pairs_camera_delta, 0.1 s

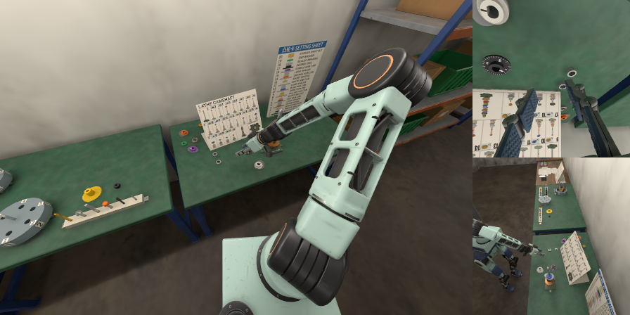R 32 -40 864, -48 26 84, -56 65 -52, 50. Base. Camera 803, 0 -63 -78

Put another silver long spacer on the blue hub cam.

position x=-46 y=+6 z=+22 rotation rx=+0.0 ry=-1.9 rz=-2.3
